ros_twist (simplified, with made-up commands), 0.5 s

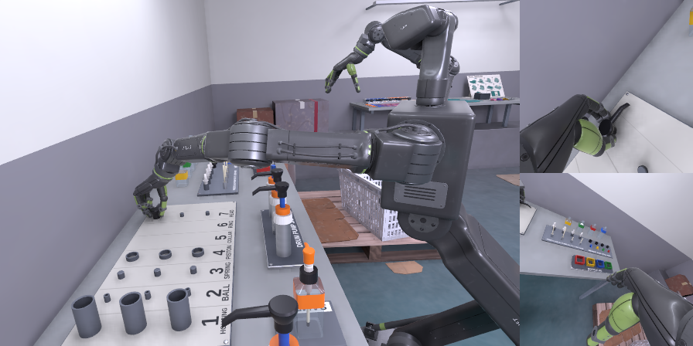R 329 -344 334, 0 0 -100, 100 0 0, 96, tips 15 -12 123, 21 106 124, 4 106 125, -13 107 122, -28 104 102. L 713 300 19, -1 0 -100, -97 -23 1, 17, tips 15 -30 124, 24 -62 126, 6 -62 126, -10 -40 66, -22 -39 59. Base. Camera 8 879 413, 47 -82 -31, -87 -49 -4

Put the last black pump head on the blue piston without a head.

right_twist: {linear: {x: 0.000, y: 0.000, z: 0.000}, angular: {x: 0.00, y: 0.00, z: 0.00}}
right_gripper: {position: 0.096}
right_thumb: {thumb_x: 0.000, thumb_y: 0.000, thumb_z: 0.000}
right_index: {index_x: 0.000, index_y: 0.000, index_z: 0.000}
right_middle: {middle_x: 0.000, middle_y: 0.000, middle_z: 0.000}
right_ring: {ring_x: 0.000, ring_y: 0.000, ring_z: 0.000}
right_little: {little_x: 0.000, little_y: 0.000, little_z: 0.000}
left_twist: {linear: {x: -0.012, y: -0.008, z: 0.045}, angular: {x: 0.00, y: 0.00, z: 0.00}}
left_gripper: {position: 0.000}
left_thumb: {thumb_x: 0.003, thumb_y: -0.018, thumb_z: -0.007}
left_index: {index_x: -0.003, index_y: 0.011, index_z: -0.004}
left_middle: {middle_x: 0.000, middle_y: 0.008, middle_z: -0.004}
left_ring: {ring_x: 0.000, ring_y: 0.000, ring_z: -0.008}
left_little: {little_x: 0.000, little_y: -0.001, little_z: -0.007}
cmd_vel: {linear: {x: 0.000, y: 0.000}, angular: {z: 0.000}}
